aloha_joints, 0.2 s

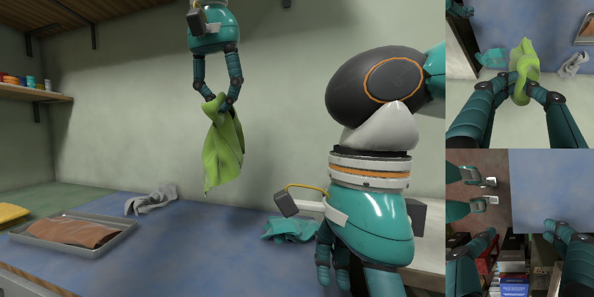R joints 82 42 -72 110 83 -89 82, 383 -60 912, 0 0 -100, 100 4 0, 79, tips 0 -49 146, 12 48 147, -12 47 147. L joints 130 60 -100 99 107 -74 -28, 504 128 1166, 35 -1 -94, 0 100 -1, 0, tips 0 9 147, 12 -9 148, -12 -8 147. Torso joints 486. Base. Head 17 6. Camera 196 27 1108, 95 30 -10, 30 -95 0
[2.266, 1.039, -1.740, 1.724, 1.868, -1.291, -0.489, 0.00, 0.000, 0.009, 0.147, 0.012, -0.009, 0.148, -0.012, -0.008, 0.147, 1.426, 0.732, -1.255, 1.923, 1.443, -1.547, 1.436, 0.63, 0.000, -0.049, 0.146, 0.012, 0.048, 0.147, -0.012, 0.047, 0.147, 0.486, 0.000, 0.000, 0.000, 0.302, 0.100]

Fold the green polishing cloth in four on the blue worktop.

[2.266, 1.039, -1.740, 1.725, 1.867, -1.291, -0.489, 0.00, 0.000, -0.016, 0.134, 0.012, 0.011, 0.139, -0.012, 0.010, 0.139, 1.426, 0.732, -1.255, 1.922, 1.443, -1.547, 1.436, 0.63, 0.000, -0.049, 0.145, 0.012, 0.048, 0.147, -0.012, 0.048, 0.147, 0.486, 0.000, 0.000, 0.000, 0.302, 0.100]
